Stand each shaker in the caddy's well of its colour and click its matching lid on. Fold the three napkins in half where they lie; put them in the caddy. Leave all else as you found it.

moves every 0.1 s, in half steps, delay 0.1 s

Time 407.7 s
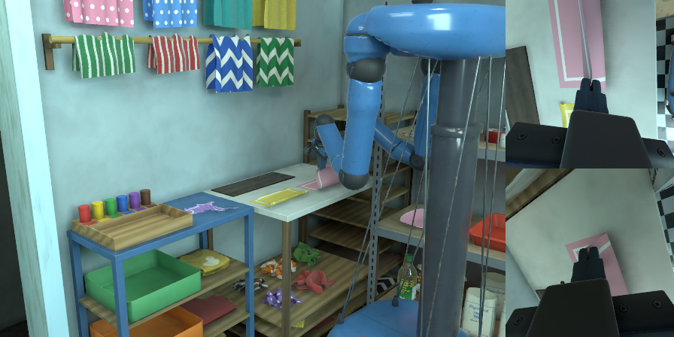C514 R610624778495590543551539423002e663607703 L572623739505588547544540420002e585606641

R484498517489500491500 L482500516491500492500
R488498512493500495500 L489500510493500495500
R492498508497500497500 L493500506495498496500
L497498503
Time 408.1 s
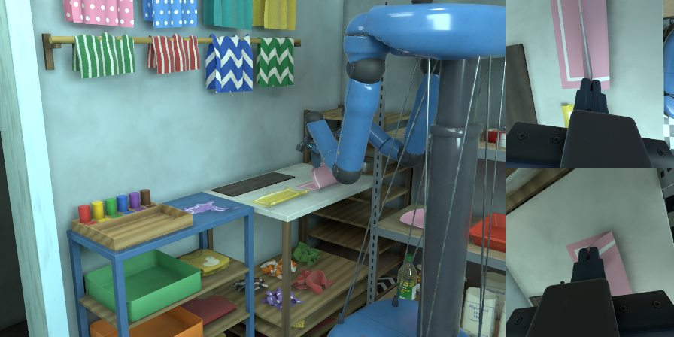C514 R606623782502593536554529421002e656605711 L568623743512591540547531417002e582604649

L499498502500500500500
hold
hold
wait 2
R497502501498500499500 L497500501
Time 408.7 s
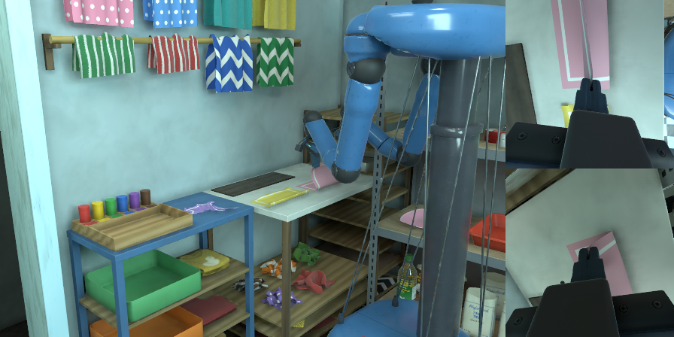C514 R606623782503594535554528421002e655605711 L568623743512591540547530417002e581604650

R494502504 L496502505499500497500
R490504509497500497500 L490504509495500496500
R485506513494500493500 L484506513493500495500
R482508516494500493500 L482508516494500493500
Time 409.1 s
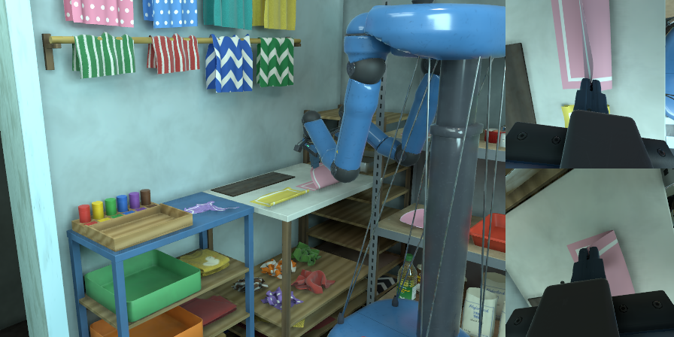C514 R605624783504594534554527420002e653604713 L567624744514591538548528417002e580603652

R479510517495500496500 L481512518496500494500
R479514517493500495500 L479512517495500496500
R481514518493500495500 L482514516493500495500
R482514516494500493500 L482516516492500492500
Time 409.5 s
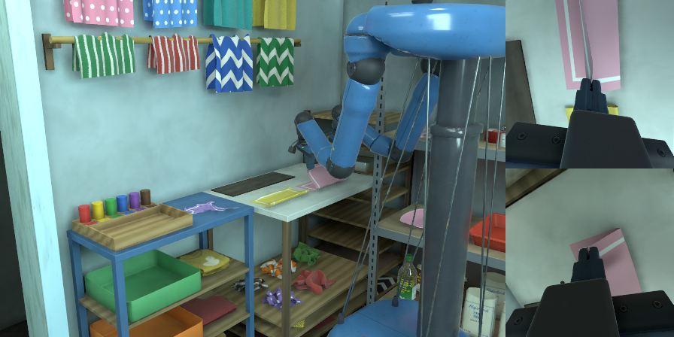C514 R600627787509595529555520419002e648602718 L562626748518592534549522416002e577601657

R482516516492500492500 L482518516492500492500
R483518514491500492500 L482518516491500492500
R484518513490500489500 L485518515490500489500
R486520511488500488500 L486520511488500488500
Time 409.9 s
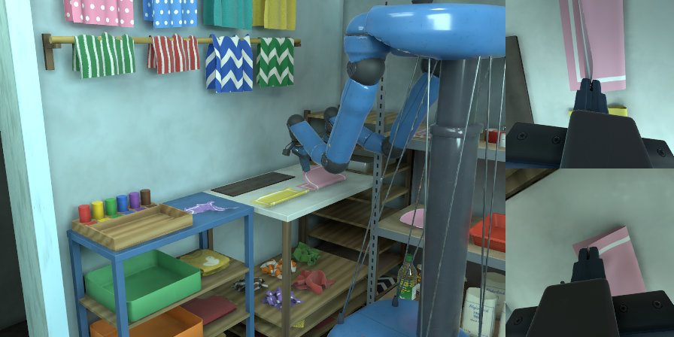C514 R596630791514596523556511418002e642599724 L558631752524593528550513414002e573598664

R486522511486500487500 L487522510486500487500
R489522510486498487500 L487522510487500485500
R490524509487498485500 L490524509487500485500
R490526509487500485500 L491524507486498487500
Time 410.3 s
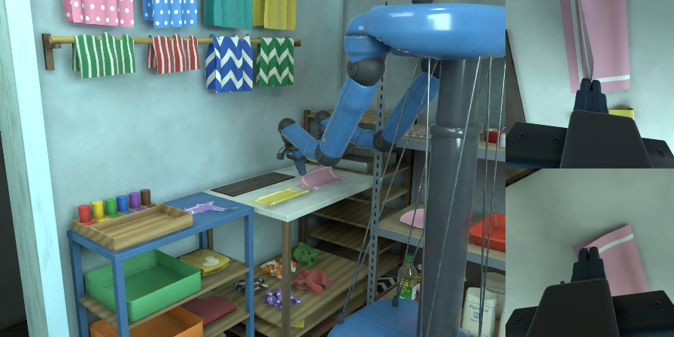C514 R593635793524596513557497418002e635593730 L555636754534592519550499414002e568593671

R491524507486500487500 L492524508486498487500
R493522506486500487500 L493522506487500485500
R494520504487500485500 L496520505487500485500
R495518502490500489500 L496520505490500489500
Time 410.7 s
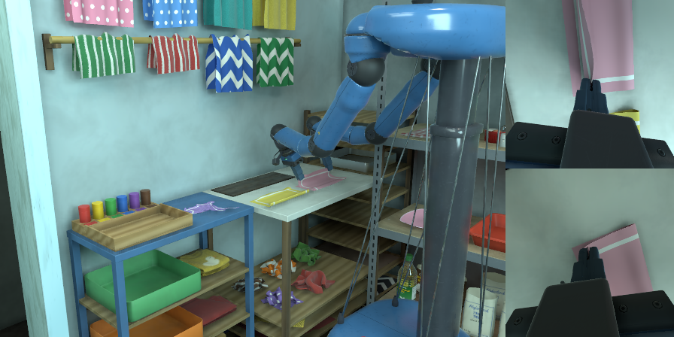C514 R592641795535594503556482419002e628586737 L554641756544589509550484415002e563586679

R497516501491500492500 L497518503491500492500
R499512502493500495500 L497512501493500495500
R500506500497500497500 L500506500497500497500
hold
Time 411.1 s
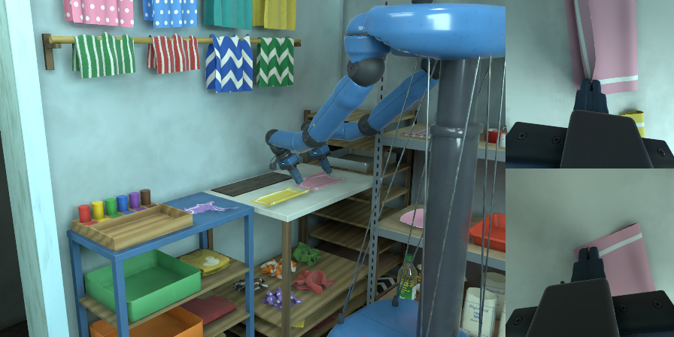C514 R591645795542591496554472421002e623579742 L553645757550586502548474416002e559579685

R500500500498500499500 L501500498498500499500
R500500500
hold
hold
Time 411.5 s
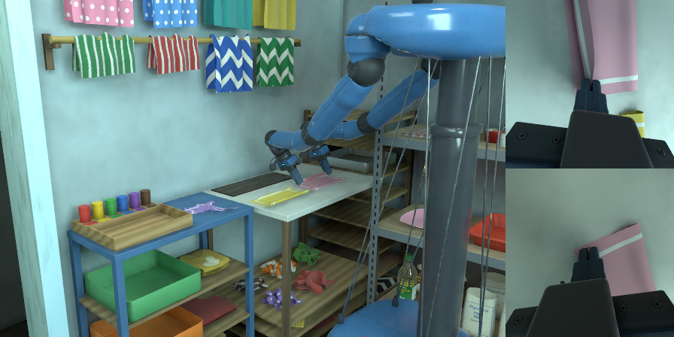C514 R591645795543590495554470421002e622577743 L553646757551586502548473417002e558577686

L500498500
R499500502499500497500 L497498501499500497500
R497500503496500494514 L497498503495500496515
R495496502495500496508 L497498503493500495508
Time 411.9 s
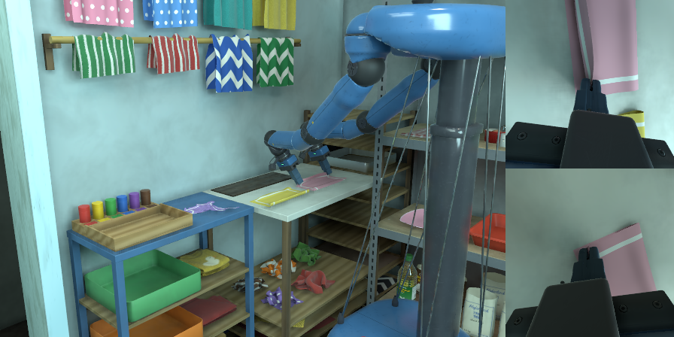C514 R591646796544590494553469421002e621577744 L553646757552585501548472417002e557576687

R496496500496500498516 L496498500495500496516
R497496501496500498500 L493496501
R493492506500500500516 L492494503500500500522
R488494508 L489494506502500501500
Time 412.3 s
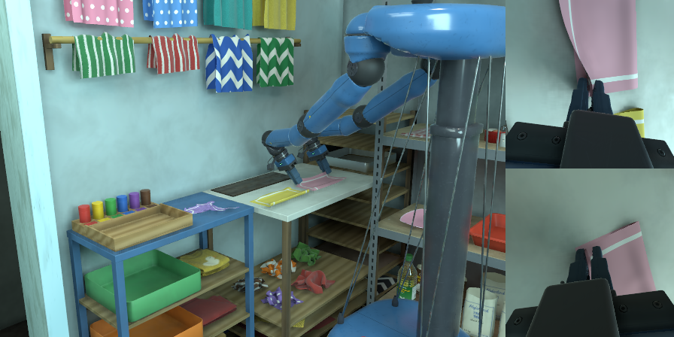C514 R590645796546588492553466422009e618571747 L551645757554584498547468418014e555571691

R485496509504500502521 L485496509503500503508
R486496511507500505500 L484498511506500507500
R486498511509500510500 L485498513509500508500
R489494510510500511500 L489494510510500511500
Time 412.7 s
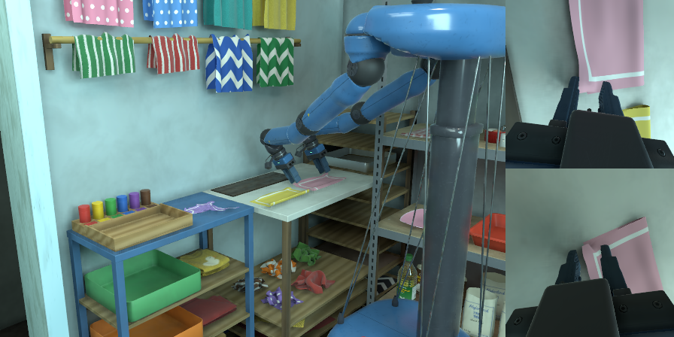C514 R586644799543590495553470421030e616568748 L548644760551586501548473417030e554568692

R493490506512500512500 L493490506512500512500
R497488501510500511500 L499488502510500511500
R501488498509500508500 L503488499509500510500
R503480497514500513500 L503480497514500513500
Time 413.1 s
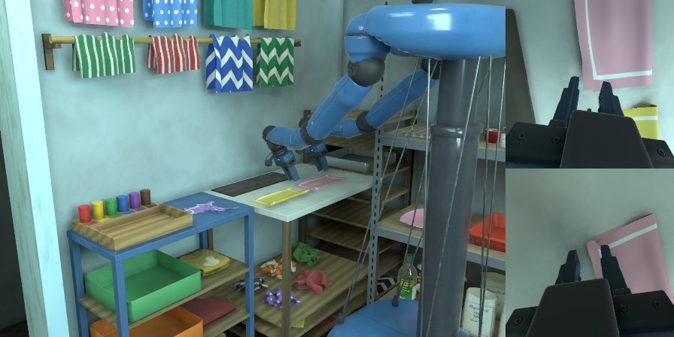C514 R585642800535594503556481419030e621577743 L547642761544590508550484415030e557577686

R508474492518500519500 L507472494519500517500
R510470487519500521500 L510470487519500521500
R512470481522500520500 L513470480521500522500
R516474474522500520500 L516472474522500520500
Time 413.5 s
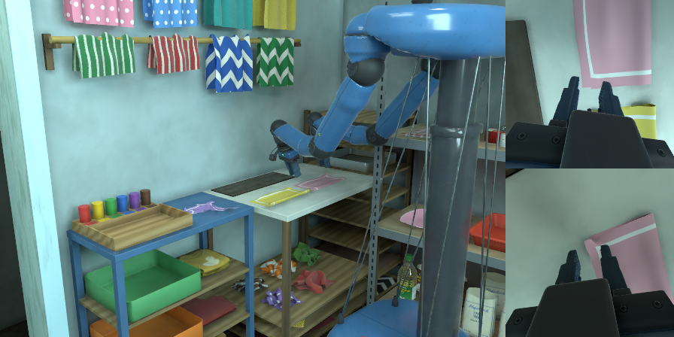C514 R587636798521596516557501418030e630588735 L548636759530593521551503414030e564588676

R515476470518500519500 L516476472520500520500
R512482477513500515500 L512482477513500515500
R508490486508500508500 L506490485508500508500
R502496494503500503500 L502496494
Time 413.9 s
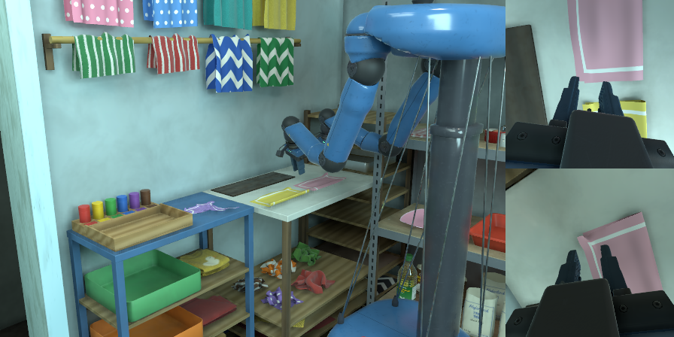C514 R590631792509596528556519419030e640597724 L551631753518592533549521415030e571597664

hold
hold
hold
hold
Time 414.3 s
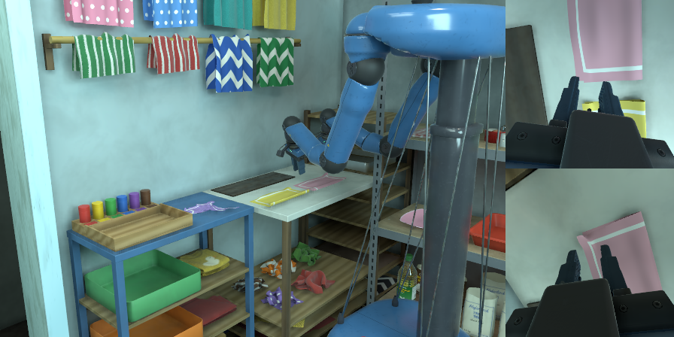C514 R589631792508595529556520419030e641598723 L551631753518592534549521416030e572598662

B501505501
B502514502
L498500499 B503523503
R495498496 B504532504
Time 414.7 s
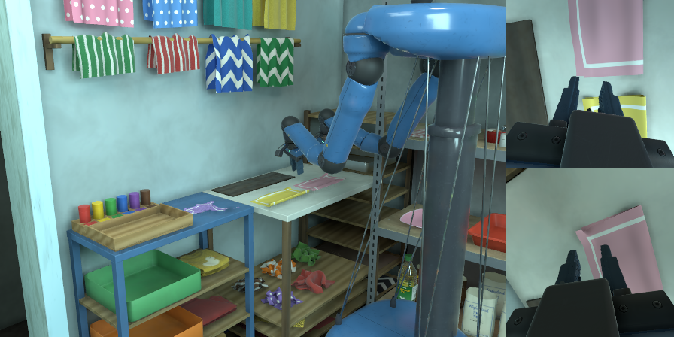C514 R586631790508596529556520419030e638598722 L548631751518593534549521416030e570598661

B505541506
B506548507
B507554508
B507559508
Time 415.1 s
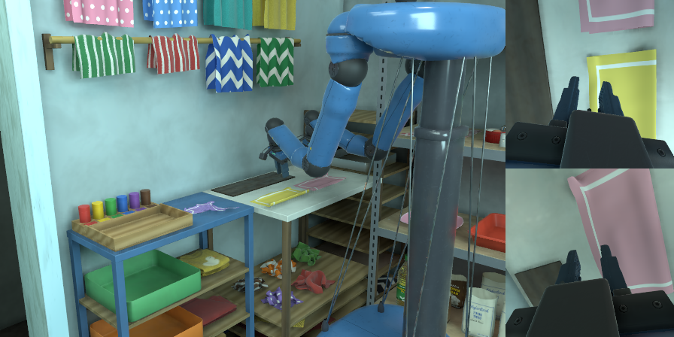C514 R567631778507595529557520420030e623598712 L530631738517592534551521417030e555598650

B508562508
B508565509
B508566510
B508566510
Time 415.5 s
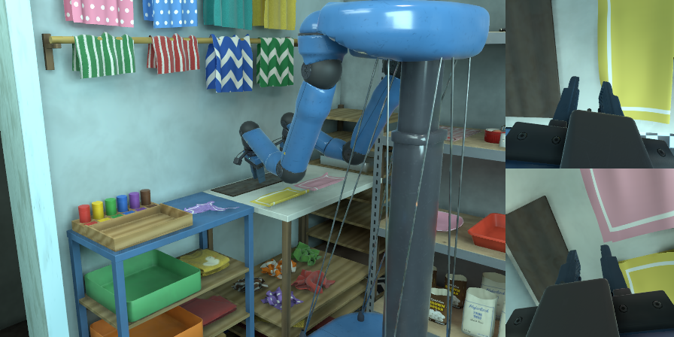C514 R540631760507595529560520422030e598598696 L504631719516592535553521418030e532598632

B508564509
B508561508
B507556508
B506550507
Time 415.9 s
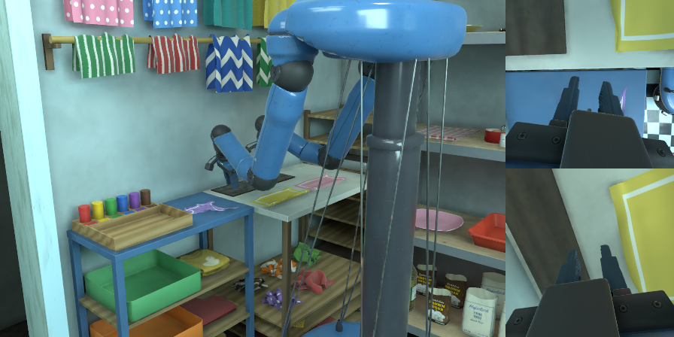C514 R513631741506595529562520424030e572598678 L478631699516592535556521420030e508598613

B505544506
R504500502500500500500 B505536505
B504527504
B502518503
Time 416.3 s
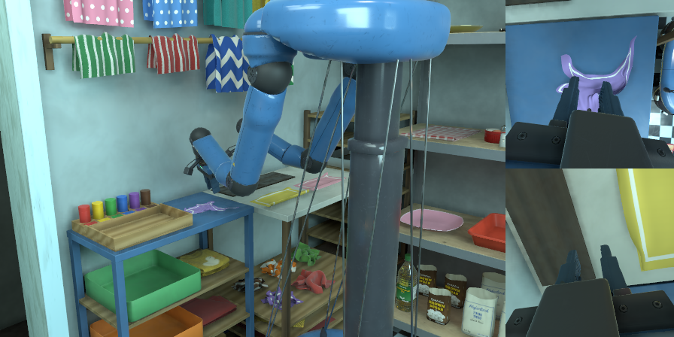C514 R496631728506595530563520425030e555598666 L462631686515592536557521421030e492598599

B501508501
hold
hold
R502500501
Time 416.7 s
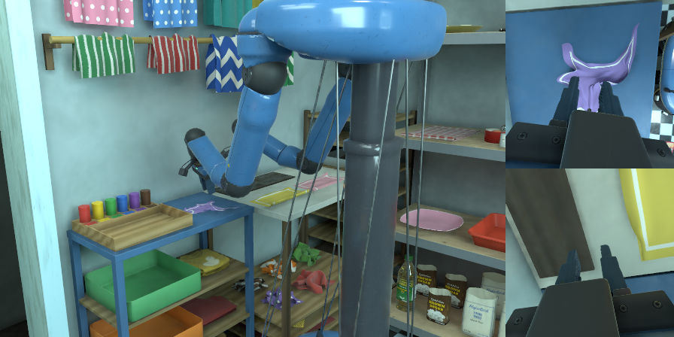C514 R493631726506595530563520425030e551598663 L459631684515592535557521421030e488598596

hold
hold
hold
hold
